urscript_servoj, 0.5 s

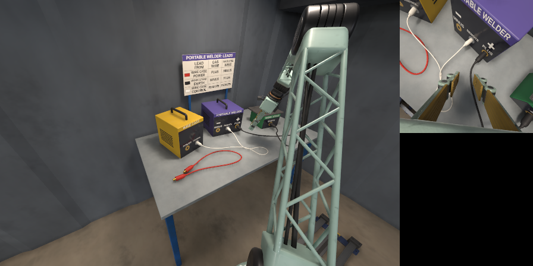R joints 52 43 82 26 53 -98, 688 -641 143, 32 16 -94, 52 -86 3, 48. Torso joints 28. Base. Camera 58 166 678, 74 -41 -54, -49 -87 0
servoj([0.8996, 0.7569, 1.4361, 0.4493, 0.9242, -1.7178])
rq_move(186)
set_torso([0.028])
set_base([0.000, 0.000, 0.0000])

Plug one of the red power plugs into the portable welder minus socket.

servoj([0.8158, 0.6822, 1.5977, 0.4515, 0.9459, -1.9594])
set_base([0.000, 0.000, 0.0002])
